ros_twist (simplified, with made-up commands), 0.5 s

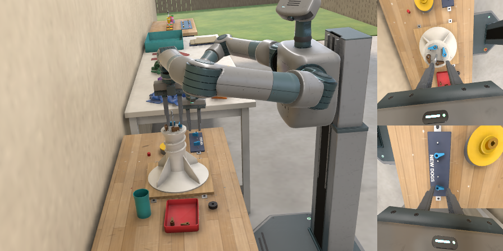R 487 -362 52, 0 0 -100, 99 -13 0, 39. L 565 63 283, 0 0 -100, -100 -1 0, 39. Base. Camera 495 1434 869, 1 -91 -41, -100 2 -8

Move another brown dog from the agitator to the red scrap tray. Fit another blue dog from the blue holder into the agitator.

right_twist: {linear: {x: -0.002, y: 0.000, z: -0.005}, angular: {x: 0.00, y: 0.00, z: 0.02}}
right_gripper: {position: 0.039}
left_twist: {linear: {x: 0.000, y: 0.001, z: -0.004}, angular: {x: 0.00, y: 0.00, z: 0.00}}
left_gripper: {position: 0.039}
cmd_vel: {linear: {x: 0.000, y: 0.000}, angular: {z: 0.000}}
